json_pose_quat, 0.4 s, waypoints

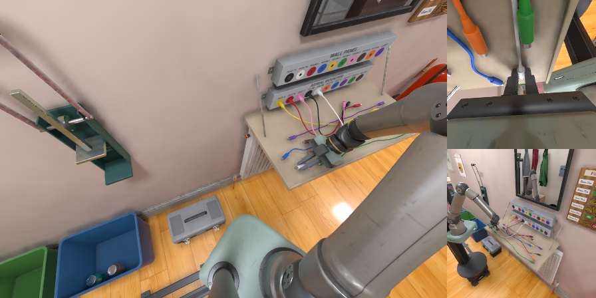R 394 112 896, -46 34 -82, -60 -80 0, 12. Camera -13 190 1477, 42 31 -85, 59 -81 0
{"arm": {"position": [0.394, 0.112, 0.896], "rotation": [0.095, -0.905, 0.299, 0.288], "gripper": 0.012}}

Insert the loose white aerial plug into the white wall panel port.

{"arm": {"position": [0.402, 0.117, 0.921], "rotation": [0.107, -0.895, 0.333, 0.278], "gripper": 0.000}}
